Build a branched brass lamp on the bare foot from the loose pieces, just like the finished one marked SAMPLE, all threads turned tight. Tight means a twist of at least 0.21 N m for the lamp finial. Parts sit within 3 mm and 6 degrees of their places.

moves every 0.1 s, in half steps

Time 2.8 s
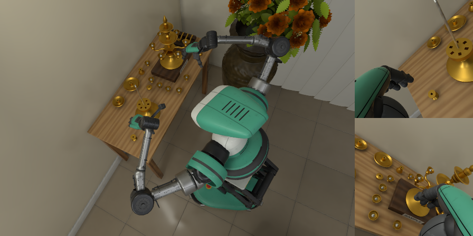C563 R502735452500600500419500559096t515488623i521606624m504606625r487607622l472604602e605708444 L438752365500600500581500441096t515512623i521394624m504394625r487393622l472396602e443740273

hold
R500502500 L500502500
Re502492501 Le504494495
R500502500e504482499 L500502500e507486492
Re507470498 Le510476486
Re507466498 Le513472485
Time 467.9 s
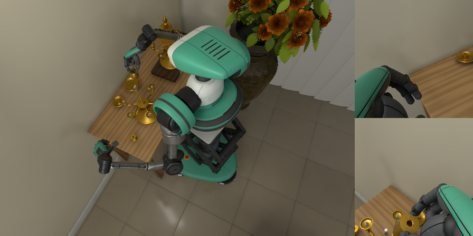C563 R423726436493590456401500514009t519529624i519563625m506545562r490543556l478542551e509734490 L384777350511590543583515446024t514473624i524434625m507434625r490460566l478460560e472774321

hold
R502498501
hold
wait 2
R498498480503500499500t501527490
R495502461506500500500e485480495
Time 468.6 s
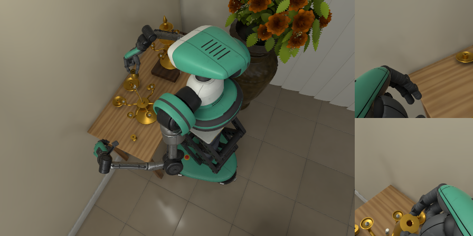C563 R423726434494590457401500514009t518529624i519563625m506545562r490543556l478542551e508734489 L384777350511590543583515446024t514473624i524434625m507434625r490460566l478460560e472774321

R494504450508498500500e484470499
R495506455e486476498
R495510467504500501500
R498512480
R500514492
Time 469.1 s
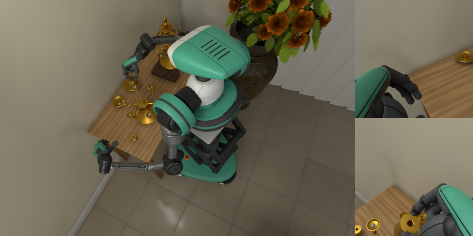C563 R422729425494592461401499514009t518529624i519563625m506545562r490543556l478542551e505730488 L384777350511590543583515446024t514473624i524434625m507434625r490460566l478460560e472774321

R501514496
R500516500
R500516500
R502516501
R501514503
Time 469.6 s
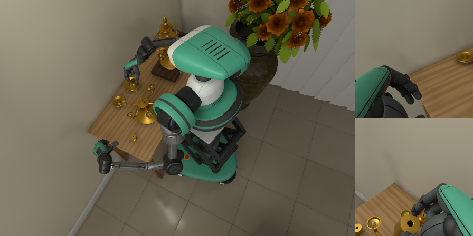C563 R422734425494592461401499514009t517529624i519563625m506545562r490543556l478542551e506733488 L384777350511590543583515446024t514473624i524434625m507434625r490460566l478460560e472774321

Rt504527490
hold
hold
R501520498
R501544498
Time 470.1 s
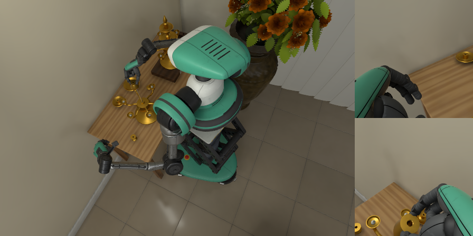C563 R422738425494592461401499514009t519529624i519563625m506545562r490543556l478542551e507734488 L384777350511590543583515446024t514473624i524434625m507434625r490460566l478460560e472774321

R502568501
R502572501
R502580501
R500582500
R500582500
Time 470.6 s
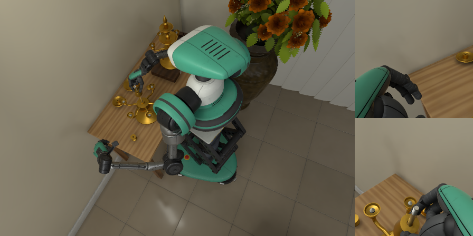C563 R422756425494592461401499514009t519529624i519563625m506545562r490543556l478542551e513744487 L384777350511590543583515446024t514473624i524434625m507434625r490460566l478460560e472774321

R502580501
R502570501e521524498
R502560501
R500546500
R500532500
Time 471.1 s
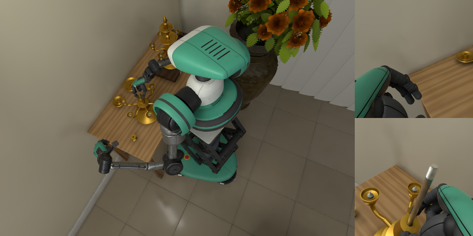C563 R422774425494592461401499514009t519529624i519563625m506545562r490543556l478542551e519750486 L384777350511590543583515446024t514473624i524434625m507434625r490460566l478460560e472774321

R502516501
R502504501
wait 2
R500500500t501514496i500485495
R500502500t499500500i500499500
Rt500499500i500501500
Rt500499500i500502500
Rt500499500i500502500
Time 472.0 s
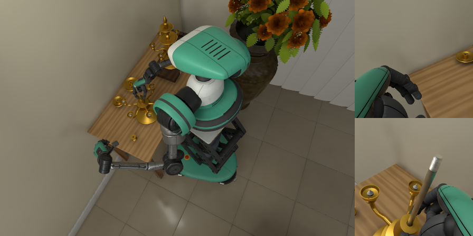C563 R422776425493592461401499514013t519527625i519565626m506545562r490543556l478542551e519751486 L384777350511590543583515446024t514473624i524434625m507434625r490460566l478460560e472774321

Rt500498500i500502500
Rt498492500i499509500m500499504r500498504l501498502
Rt497485499i498515499m500499506l500499503
Rt497488500i497512500m500501507r500498507l501498505
Rt498494500m500500506r500500504l500499503
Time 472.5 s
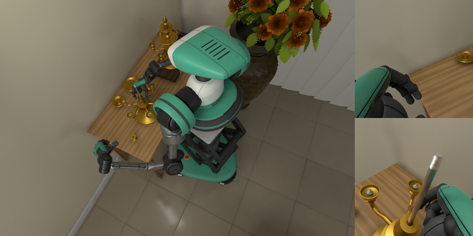C563 R422776425494592461401499514033t516514624i516579625m506545569r490541561l478540555e519751486 L384777350511590543583515446024t514473624i524434625m507434625r490460566l478460560e472774321

Rt499499500m500500506r500500503
Ri499500500m500499504r500500502l500500502
Rr500500502
R500498500m500500501r500500502
R500496500r500500502l500500502
hold
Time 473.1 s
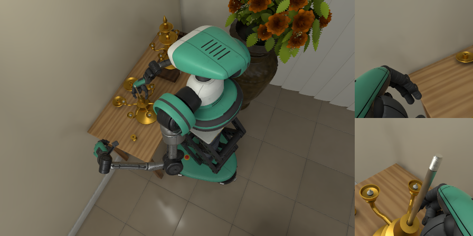C563 R422776425494592461401499514033t515514624i515580626m506544574r490541565l478540558e519751486 L384777350511590543583515446024t514473624i524434625m507434625r490460566l478460560e472774321

R501490503r500499501l501500501
R502482507r500499501l501500501
R502472513
R502470515l500499501
R500468521501502498500
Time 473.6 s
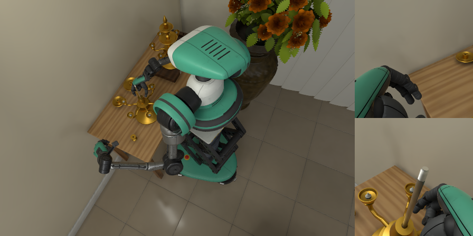C563 R422771427493592461401499514033t515514624i515580626m506544574r490540566l479539560e519749487 L384777350511590543583515446024t514473624i524434625m507434625r490460566l478460560e472774321

R497466530503504499500
R492464548503508497500
R485468569503514497500
R479482588505520497500
R478506600507526498500e513482519
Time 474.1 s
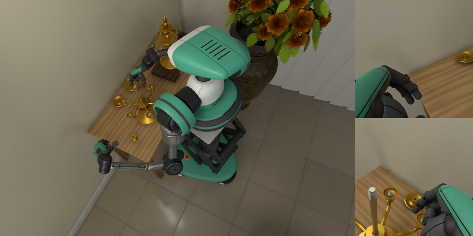C563 R420763439492593463402500522033t515514624i515580626m506544574r490540566l478539560e519745491 L384777349511590543583515446024t514473624i524434625m507434625r490460566l478460560e472774321

R478524606507532498500
R478532606505534497500
R477544602505536497500
R473556594503540499500
R468570582500542500500
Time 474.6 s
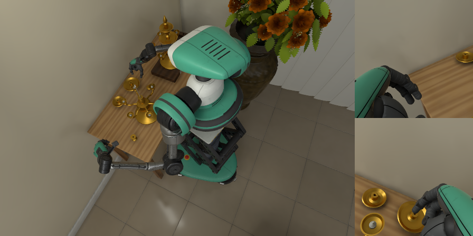C563 R413773468484595471414501551033t515514624i515580626m506544574r490540566l478539560e522744492 L384777350511590543583515446024t514473624i524434625m507434625r490460566l478460560e472774321

R460580569497544503500
R455590557496546505500
R452592546496546507500e468528461
R454590540496544507500e465524458
R456582534497538510500e462520455
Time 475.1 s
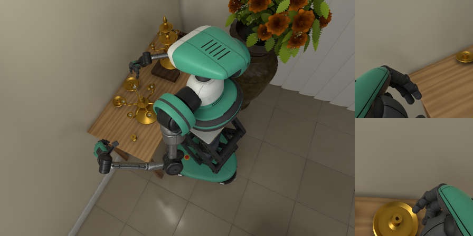C563 R403792482472593475436502577033t515514624i515580626m506544574r490540566l478539560e516751484 L384777350511590543583515446024t514473624i524434625m507434625r490460566l478460560e472774321

R462570528500532508500
R471556520500524506500
R481538513501516504500
R490518505
R496504499499502502500
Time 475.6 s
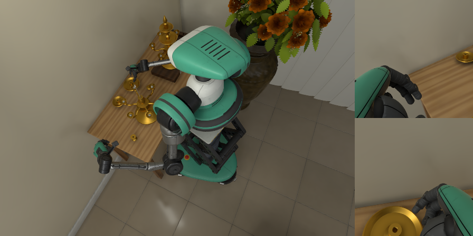C563 R395807488463591481455500589033t515514624i515580626m506544574r490540566l478539560e509753476 L384777350511590543583515446024t514473624i524434625m507434625r490460566l478460560e472774321

hold
hold
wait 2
R499498502
R497498501
hold
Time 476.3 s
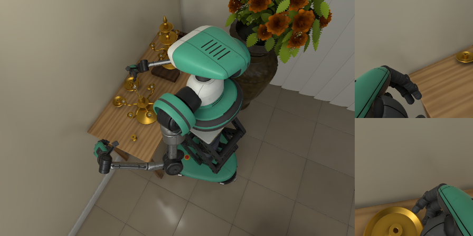C563 R395806488463591481455500589033t515514624i515580626m506544574r490540566l478539560e509753476 L384777350511590543583515446024t514473624i524434625m507434625r490460566l478460560e472774321

hold
hold
Rt500499500i500501500m500500501
Rt499494501i502508501m500501512
Rt499485501i504514501m499510532
Rt500478499i505522499m499538547
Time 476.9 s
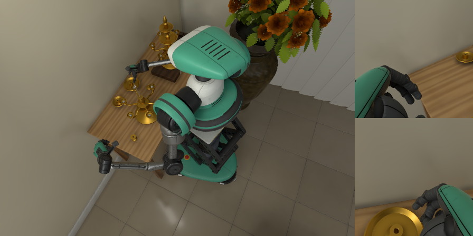C563 R394806488463591481454500589049t515504625i518590627m505547596r490540566l478539560e509753476 L384777350511590543583515446024t514473624i524434625m507434625r490460566l478460560e472774321

Rt500480498i506519498m500559538
Ri505512498m501545520
Rm501527502
Rm501512499
hold
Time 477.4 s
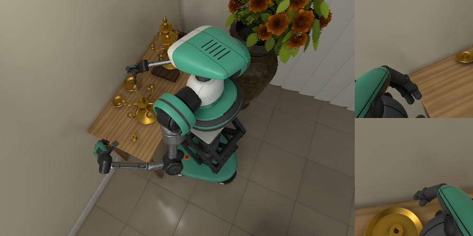C563 R394806488463591481454500589096t515488623i523606624m506604625r490540566l478539560e509753476 L384777350511590543583515446024t514473624i524434625m507434625r490460566l478460560e472774321

hold
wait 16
Rt500509501i500491501m500494500
Rt500515501i500486501m500489500
Rt500515501i500485501m500487500
Rt500513500i500488500m500487500
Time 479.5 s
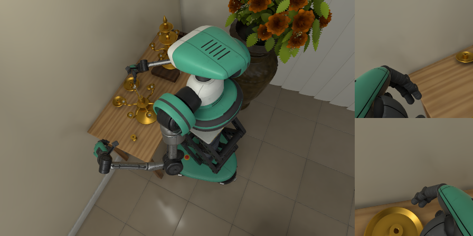C563 R394806488463591481454500589078t515501624i523593625m506597625r490540566l478539560e509753476 L384777350511590543583515446024t514473624i524434625m507434625r490460566l478460560e472774321

Rt500513500i500488500m500488500
Rt500513500i500488500m500488500
Rt500506500i500495500m500488500
Rt500504500i500495500m500495500
Rt500502500m500495500
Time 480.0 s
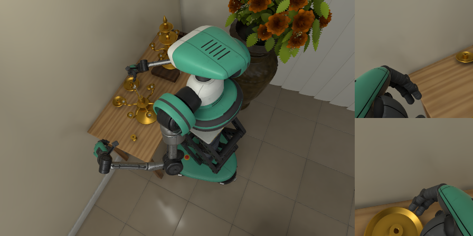C563 R394806488463591481454500589049t515515624i523579625m506579625r490540566l478539560e509753476 L384777350511590543583515446024t514473624i524434625m507434625r490460566l478460560e472774321

Rt500504500i500497500m500499500r500500499l500500499
Rt501500500r500501500
Rt501504500i500497500m500498500
R498508499t500499500i501500500m500499500l501500500
R491526495
R484542491t500499500i500501500r500499500
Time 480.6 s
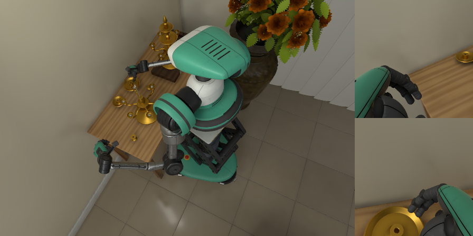C563 R394807488463591481455500589043t515518624i524576625m506577625r490541566l479539559e508753475 L384777350511590543583515446024t514473624i524434625m507434625r490460566l478460560e472774321

R481548488501500503500
R482546490
R486538491e472488477
R489524495e477482487
R496510499
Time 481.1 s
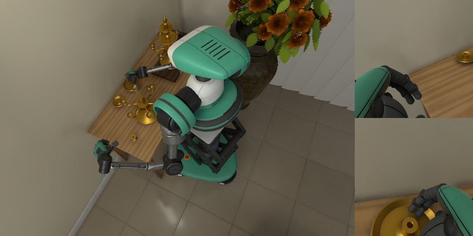C563 R390819486462591481454499589044t515517624i524576625m506577625r490540566l479539559e501751468 L384777349511590543583515446024t514473624i524434625m507434625r490460566l478460560e472774321

hold
hold
hold
Rt500502500i500498500m500498500
R500500500t500505500i500495500m500495500
Ri500495500
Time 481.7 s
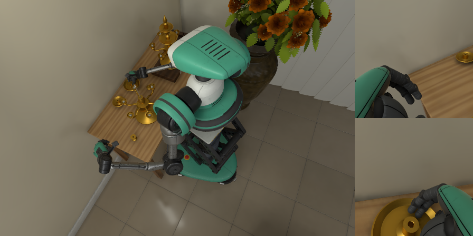C563 R390819486462591481455499589041t515519624i524574625m506575625r490540566l479539559e501751468 L384777350511590543583515446024t514473624i524434625m507434625r490460566l478460560e472774321

Rt500505500i500495500m500495500
Rt500504500i500495500m500495500
Rt500504500i500495500m500495500
Rt500504500i500495500m500495500
Rt500504500i500495500m500495500
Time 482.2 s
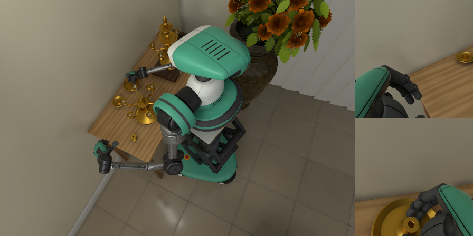C563 R390819486462591481455499589025t516525625i524566625m506566625r490540566l479539559e501751467 L384777350511590543583515446024t514473624i524434625m507434625r490460566l478460560e472774321

Rt499504500i500495500m500495500
Rt499500500i500495500m500495500
Rt500499500i500494500m500495500
Rt500506499i500497499m500498499
Rt502519495i499493497m500494497r500501498l500501498
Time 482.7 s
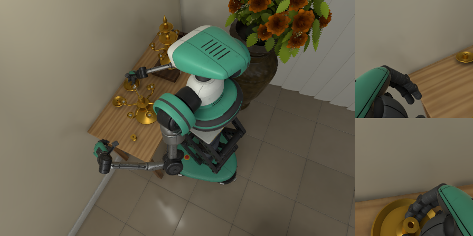C563 R389819486462591481455499589020t515526625i524561626m506562625r490540566l479539559e501751467 L384777350511590543583515446024t514473624i524434625m507434625r490460566l478460560e472774321

Rt503530489i498489495m499490494r500500497l500500497
Rt503533487i497486494m499487493
R499494502t502524491i498489496m499490495r500500497l501500497
R499486502t501521493i498490496m500491496r500500497
R499476502t502522492m500490496l501501498e504490520
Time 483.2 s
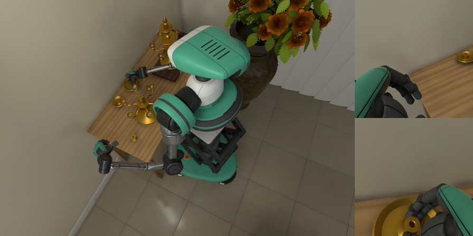C563 R390819486462591481455499589018t514529624i524561625m506563625r490540561l479539555e501751468 L384777350511590543583515446024t514473624i524434625m507434625r490460566l478460560e472774321

R500468500t503525491i498488496m500488495r500500497l500500498e505486525
R501464498t504528489i498486495m500486494l500500498e506486523
R503460499t504529489r500500497l500500498e506492521
R501462498i498485495l500501498
R501470503r500501498
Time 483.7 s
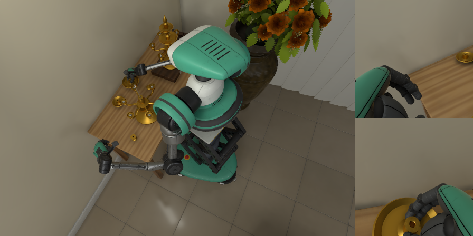C563 R390811486462591481455499589017t514530624i524561625m507563625r491540558l479540552e503749473 L384777350511590543583515446024t514473624i524434625m507434625r490460566l478460560e472774321

R500480500
Rt506529488m499485493l500501499
Rr499501499
hold
hold
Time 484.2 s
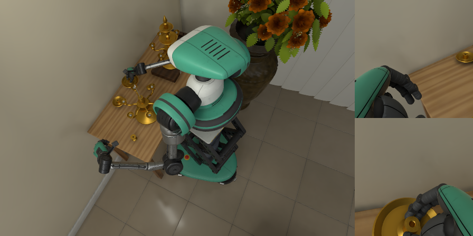C563 R389809486462591481455499589017t514530624i525561625m507563625r490541557l478541551e503748474 L384777350511590543583515446024t514473624i524434625m507434625r490460566l478460560e472774321

R502488501r500502499
R502478501500498500500
R503466499500494500500
R505460497500492500500
R506454494500492500500
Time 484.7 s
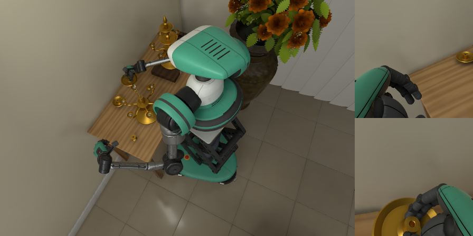C563 R390803485463591480451499587017t514530624i525561625m507563625r490543556l478541551e504747476 L384777350511590543583515446024t514473624i524434625m507434625r490460566l478460560e472774321

R506448494500490500500
R509440490500486500500t506529489i497485494m498484493
R512434487500484500500e518480535
R517428480500482500500e520478536
R520424475500480500500e520476536
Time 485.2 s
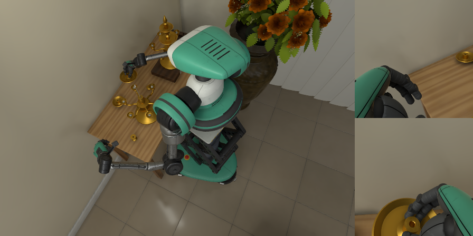C563 R393788481466591476441499581017t516529624i525560625m506562625r490543556l478541551e509744484 L384777350511590543583515446024t514473624i524434625m507434625r490460566l478460560e472774321

R523416472498476499500
R527414468498472499500
R530408463500470500500
R533408460500468500500
R534408456500466500500e518466529
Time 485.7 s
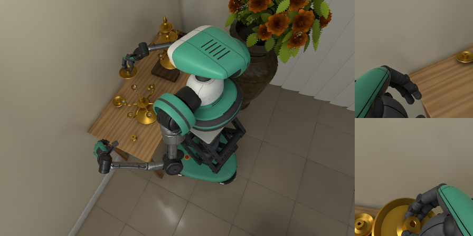C563 R399769473472591469425499566016t517530624i525560625m505562625r490543556l478541551e514738492 L384777350511590543583515446024t514473624i524434625m507434625r490460566l478460560e472774321

R535410454498466499500e515464526
R538410453498464499500e512466523
R538412453498464499500e507470517
R538416453500464500500e504470514
R538418453500466500500
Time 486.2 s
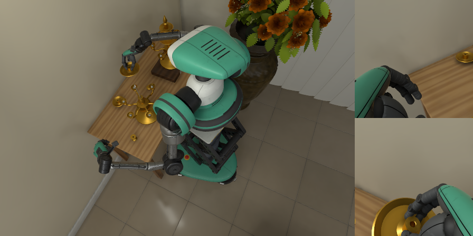C563 R409749461482591462409499541016t517530624i525560625m505562625r490543556l478541551e517730497 L384777350511590543583515446024t514473624i524434625m507434625r490460566l478460560e472774321

R535426454498466499500t502528489
R533432456499468497500
R529440461500470500500
R528446463500472500500
R525458468498476499500
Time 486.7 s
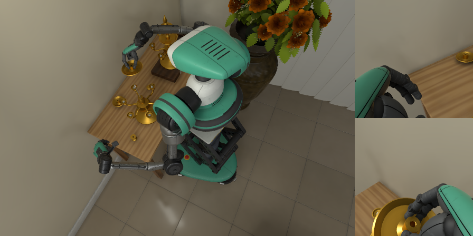C563 R418732450494591459401499513016t517530624i525560625m505562625r490543556l478541551e516725498 L384777350511590543583515446024t514473624i524434625m507434625r490460566l478460560e472774321

R521466473498478499500
R517478480500480500500
R511486485500484500500
R507498490498488499500t501528489
R504504495498490499500
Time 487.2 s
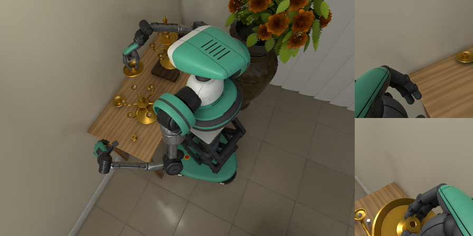C563 R421729445500591458400500499016t517530624i525560625m505562625r490543556l478541551e515724497 L384777350511590543583515446024t514473624i524434625m507434625r490460566l478460560e472774321

R503504497
hold
hold
R502496501
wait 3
R502496501
hold
hold
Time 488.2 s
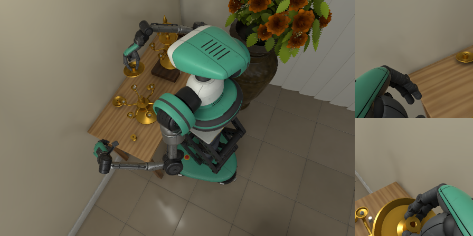C563 R422730445501591458400500497016t516530624i525560625m505563625r490543556l478541551e515725497 L384777350511590543583515446024t514473624i524434625m507434625r490460566l478460560e472774321

R503496478504500501500
R502498453508500502500
R502498432508500502500
R502500427510500503500
R500500431508500502500e471486485
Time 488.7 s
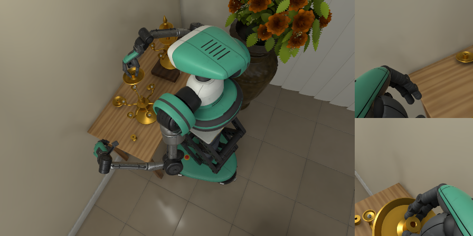C563 R422731432500593464400498497016t516530624i525560625m505563625r490543556l478541551e511724495 L384777349511590543583515446024t514473624i524434625m507434625r490460566l478460560e472774321

R501504442508500502500e475486486
R500506458506500502500
R503508471t501527489i496485494m500484492
R502512488
R501514496
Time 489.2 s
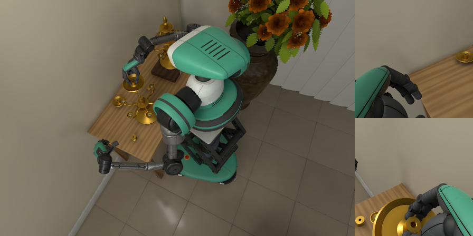C563 R422734424499594466400498497016t515530624i524560625m505563625r490543556l478541551e507723492 L384777350511590543583515446024t514473624i524434625m507434625r490460566l478460560e472774321

R500514500
R502514501
R502514501
R502514501
hold
